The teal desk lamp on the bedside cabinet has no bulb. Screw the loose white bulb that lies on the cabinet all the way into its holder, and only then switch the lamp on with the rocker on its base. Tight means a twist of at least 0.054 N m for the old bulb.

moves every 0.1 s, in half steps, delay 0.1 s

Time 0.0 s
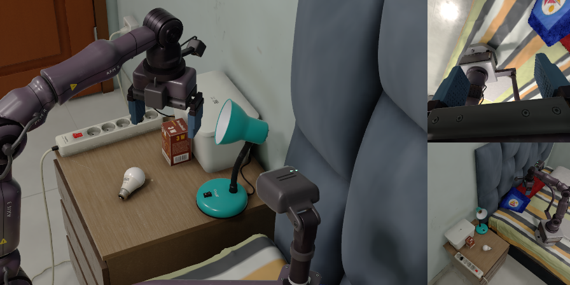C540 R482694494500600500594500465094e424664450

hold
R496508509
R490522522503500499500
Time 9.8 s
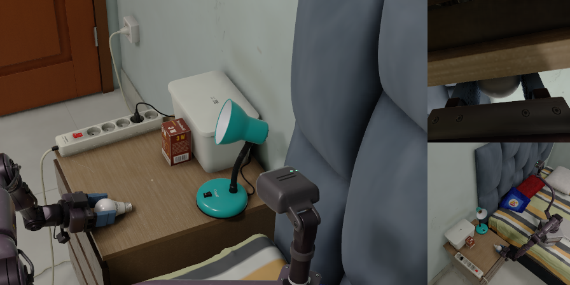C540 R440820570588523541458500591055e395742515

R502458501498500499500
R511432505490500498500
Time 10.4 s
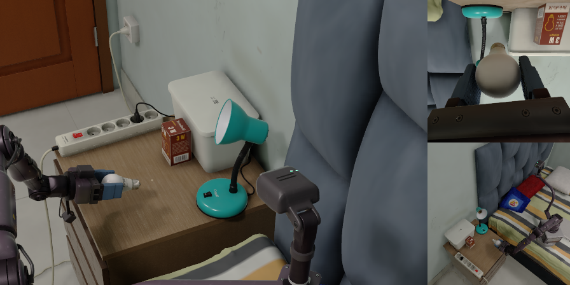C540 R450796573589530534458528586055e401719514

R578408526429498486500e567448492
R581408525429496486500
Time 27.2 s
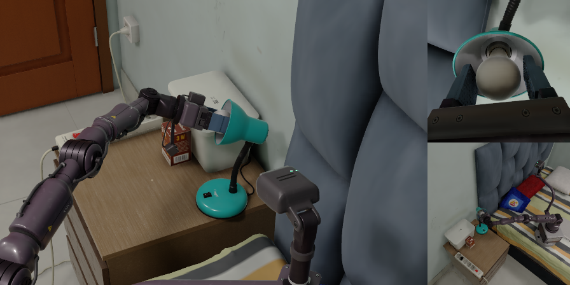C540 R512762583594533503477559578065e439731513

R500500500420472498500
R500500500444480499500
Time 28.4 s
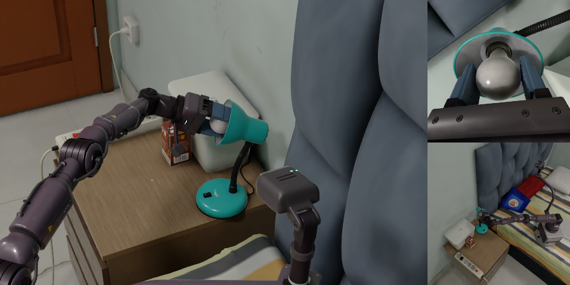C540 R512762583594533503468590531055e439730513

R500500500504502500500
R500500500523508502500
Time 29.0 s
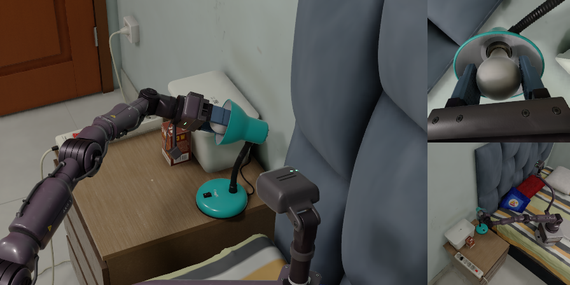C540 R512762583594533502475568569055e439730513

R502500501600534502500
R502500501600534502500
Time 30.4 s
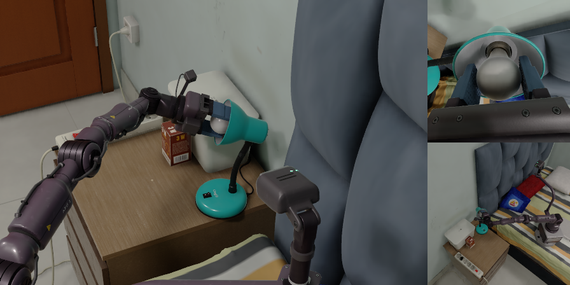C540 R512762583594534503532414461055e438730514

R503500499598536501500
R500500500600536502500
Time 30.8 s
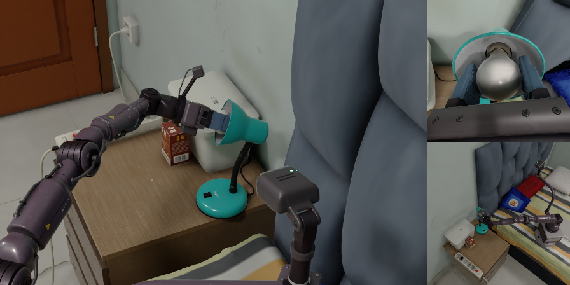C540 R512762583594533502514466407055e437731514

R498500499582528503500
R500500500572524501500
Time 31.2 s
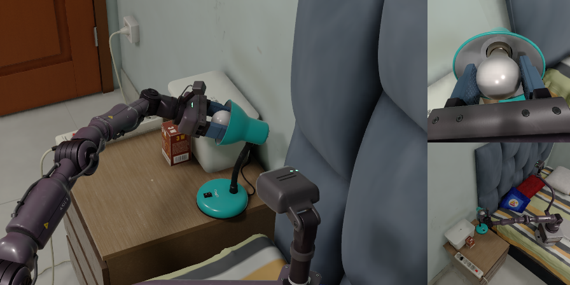C540 R513762583594533502495522403056e437731514

R499500502548516501500
R499500502539514500500
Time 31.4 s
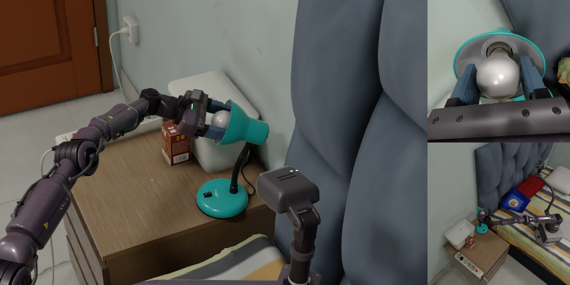C540 R512762583594533502488540409056e436731514

R500500500532512501500
R500500500520506500500
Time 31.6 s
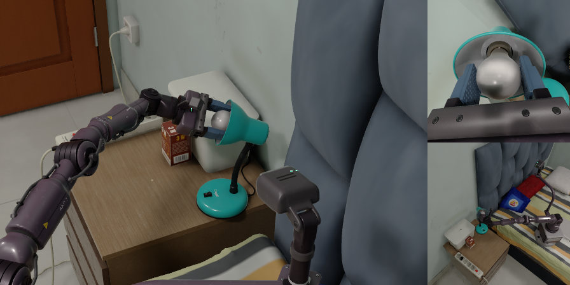C540 R512762583594533502484551416056e437732514

hold
hold
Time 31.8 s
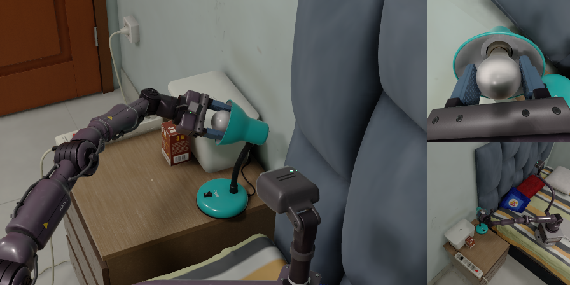C540 R512762583594533502483556419055e436732514

R500500500502500501510
hold
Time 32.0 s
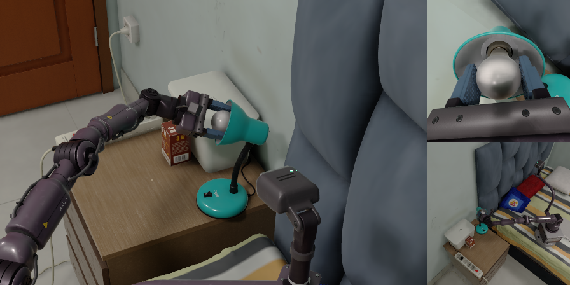C540 R512762583594533502483556419055e436731514

hold
hold
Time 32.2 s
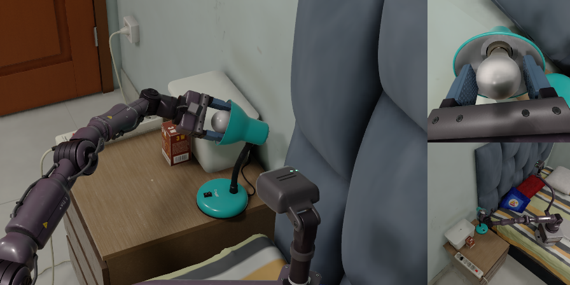C540 R512762583594533503482556419065e436731514

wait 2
R489496500485496500500e498486499
R476490500468490499500
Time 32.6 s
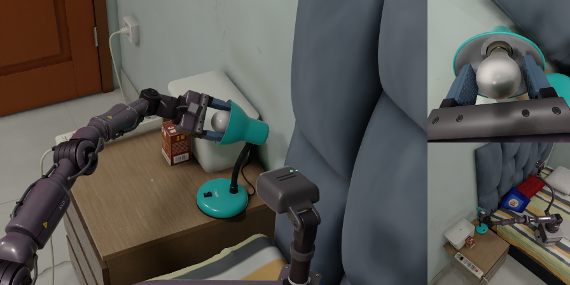C540 R512762583594533503483555418065e436730514

R460484502451482498500
R449484502435476498495
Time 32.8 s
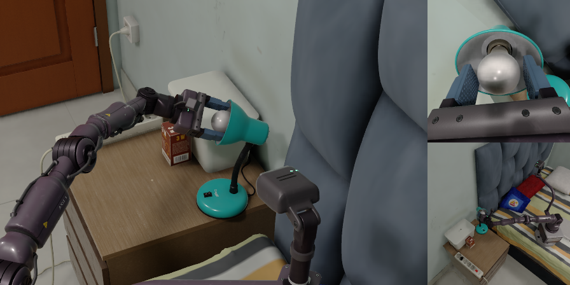C540 R509761583594533502487542410065e433726514

R446490503426468498500
R453502503426462498484
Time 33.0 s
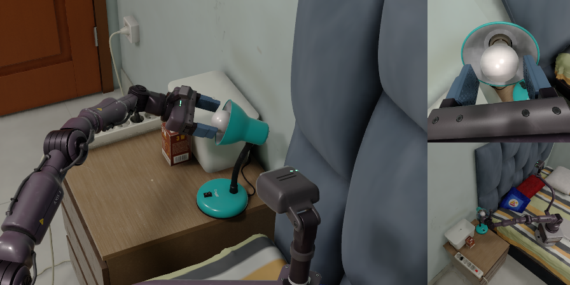C540 R504759583594533503494525403064e431723514

R463516504430454500500
R473528506433448503488
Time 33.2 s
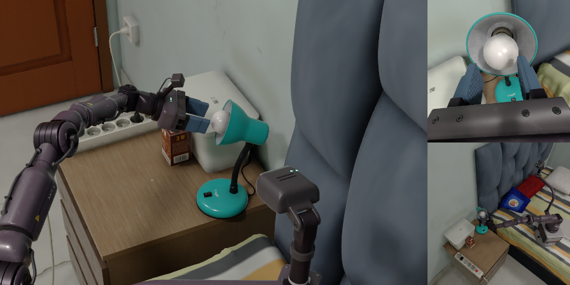C540 R498760583594534509513490401048e426716513

R476534505433444503500
R479540504435444504489
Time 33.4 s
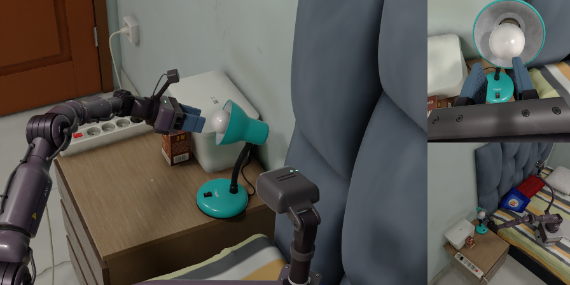C540 R495763584590539519533467412036e425711512

R487552501435444504500
R497564497436444502489
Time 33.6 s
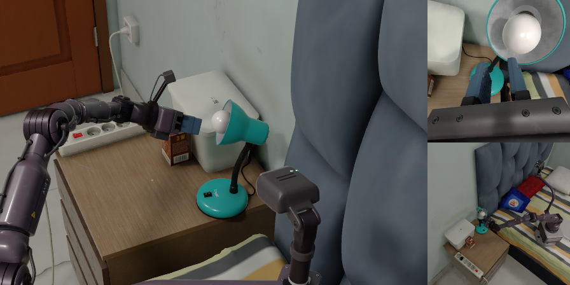C540 R493768584585546527550448431025e427709510

R504580491436444502500
R512592488433444503493
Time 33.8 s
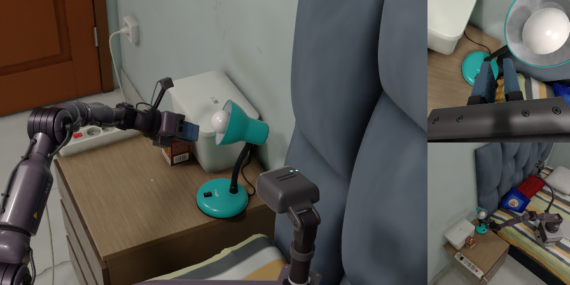C540 R493776584578554532563434458014e430710510

R517600486435446504500
R520596489442450503495
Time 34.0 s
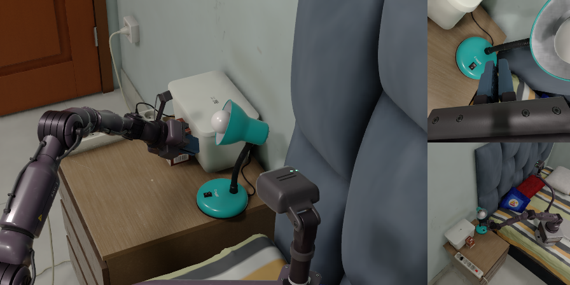C540 R495786582570563533569429490004e437714510

R522586494455460502500
R522576499469474502500
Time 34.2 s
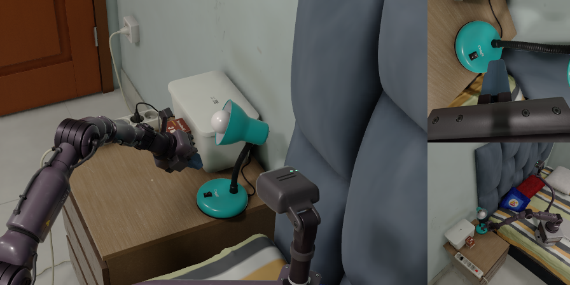C540 R497797581564571531570430516000e443721510

R524570504482484501500
R526564509491492500500
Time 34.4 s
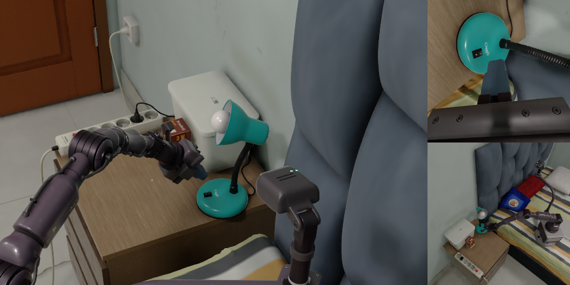C540 R499805581561574529568433529000e447729510

R526552511496496498500
R520540509
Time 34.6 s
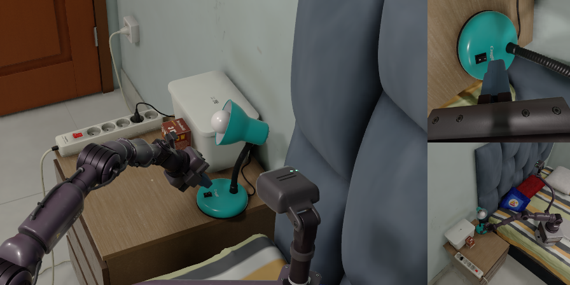C540 R502811582560575528568434532000e449738510

R509522504
R504506502
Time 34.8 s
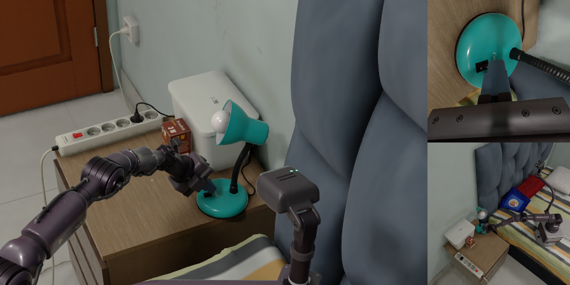C540 R504815583560574528567433532000e449742509

hold
hold
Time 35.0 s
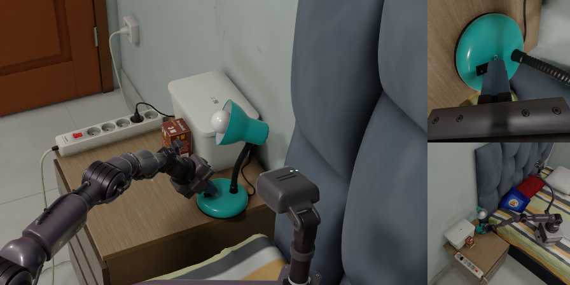C540 R504815583560574529567433532000e449742509

R498500499
R498502499
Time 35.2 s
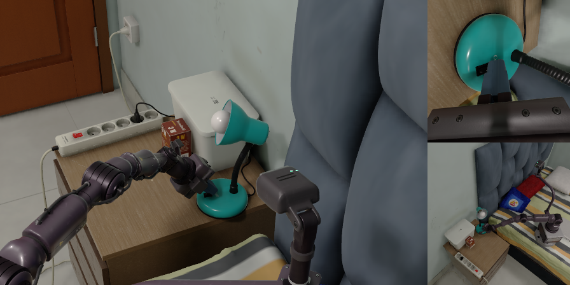C540 R504815583560574529567433532000e449742509

R499506497
R499510497
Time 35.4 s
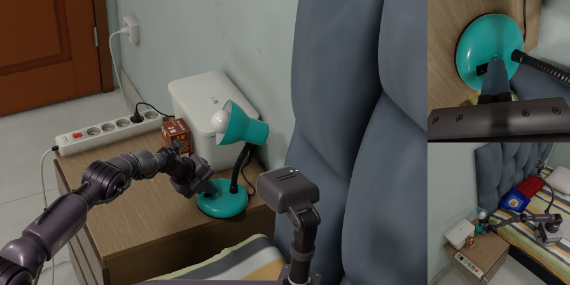C540 R504816583560574529567433532000e449742509

R500510500
R499510502
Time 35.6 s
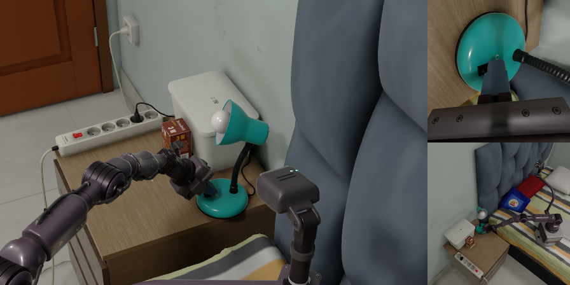C540 R504817583560574529567433532000e449743509

R500510500
hold
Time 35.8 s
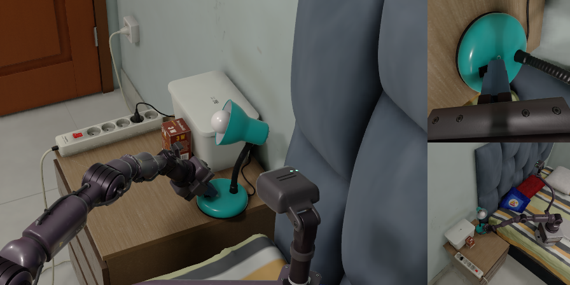C540 R504818583561574529567433532000e449744509

hold
R496486498
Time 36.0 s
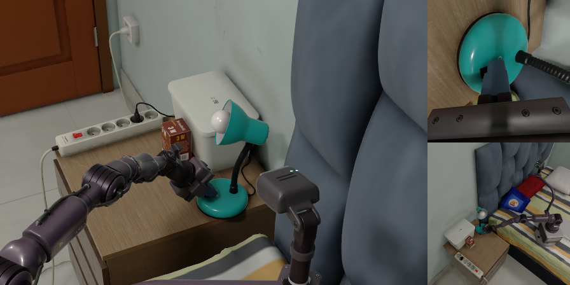C540 R504818583561574529567433532000e449744509

R491468496499500502518
R474448491e496420500
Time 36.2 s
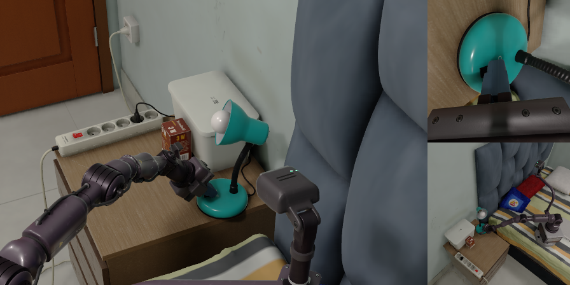C540 R504816583560574529567433532000e449739510

R456442481500500500540e483398499
R440442472
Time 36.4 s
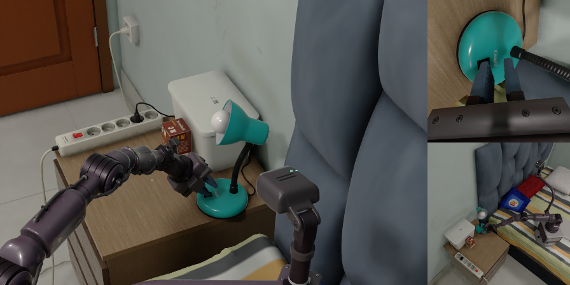C540 R500810581560575529567433532028e447728510

R431446463500502500540
R427450463500502500531
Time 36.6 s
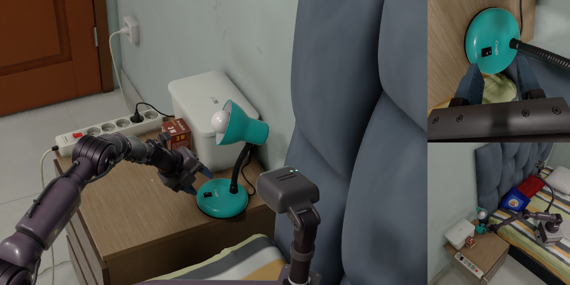C540 R493804578560574529567433532060e442717509

R431456468500500500523
R448468475
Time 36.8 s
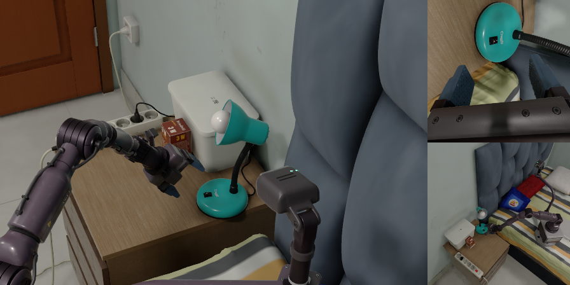C540 R485799574560574529567433532091e436709508

R466478483
R484490491
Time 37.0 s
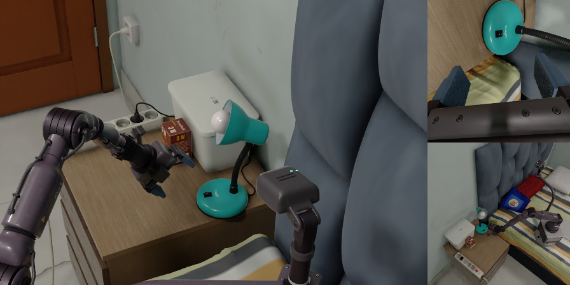C540 R480795572560574529567433532094e433705507

hold
R500500500
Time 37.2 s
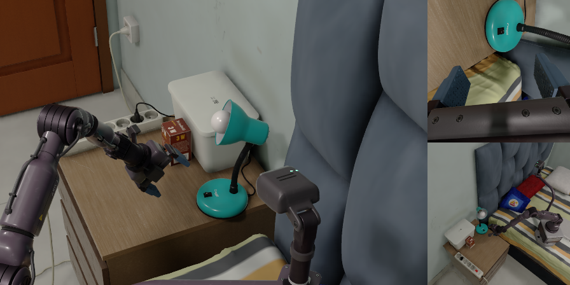C540 R479795571560574529567433532094e433705507

hold
hold
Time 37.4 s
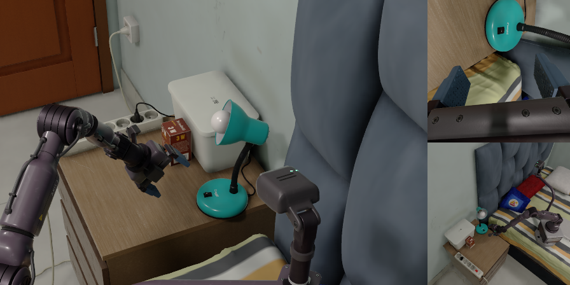C540 R479795571560574529567433532094e433705507

hold
hold
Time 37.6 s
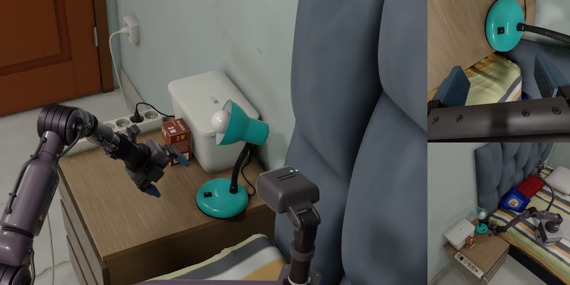C540 R479795571560574529567433532094e433705507

hold
hold
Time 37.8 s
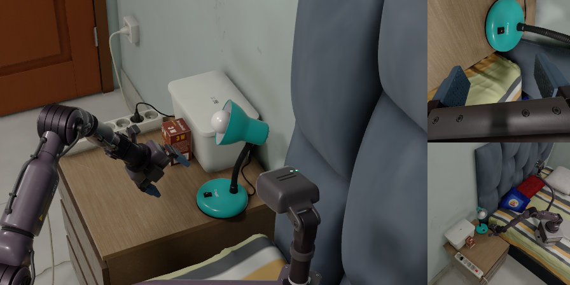C540 R479795571560574529567433532094e433705507

hold
hold
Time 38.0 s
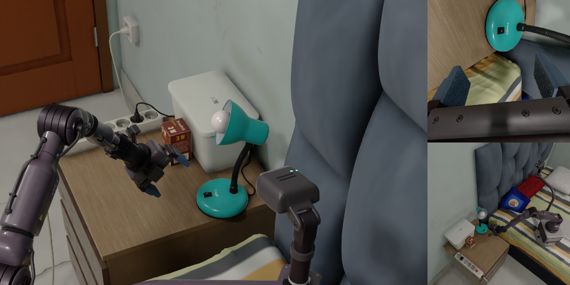C540 R479795571560574529567433532094e433705507

done
